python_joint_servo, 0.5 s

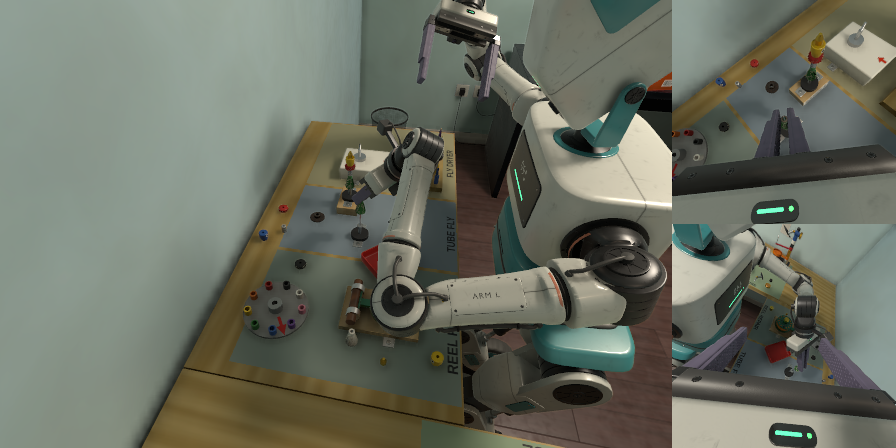R joints 95 65 -36 113 -39 90 -33, 293 -151 395, 5 78 -62, 95 16 28, 128. L joints 76 13 -66 113 -127 94 53, 467 -70 135, 49 -34 -80, -57 -82 0, 12. Torso joints 285. Base. Camera 369 649 729, 16 -71 -69, -98 -20 -2
right.servo_j([1.660, 1.126, -0.636, 1.975, -0.689, 1.568, -0.581])
right.gripper.move(0.128)
left.servo_j([1.324, 0.222, -1.151, 1.965, -2.214, 1.640, 0.923])
left.gripper.move(0.012)
torso.move(0.285)
base.move(0.000, 0.000, 0.000)

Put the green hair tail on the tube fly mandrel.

left.servo_j([1.240, 0.253, -1.226, 1.983, -2.310, 1.565, 0.930])
left.gripper.move(0.008)
